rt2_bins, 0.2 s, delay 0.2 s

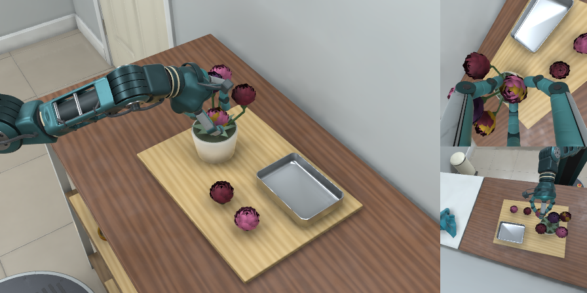R 560 -273 178, 49 -7 -87, -87 -2 -49, 43, tips 0 -30 152, 25 15 152, -25 15 152. Base. Camera 39 -948 915, 44 57 -70, 76 -65 -4

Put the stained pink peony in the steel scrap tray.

0 138 103 137 125 128 120 207 128 128 128 128 128 128 128 128 128 128 128 128
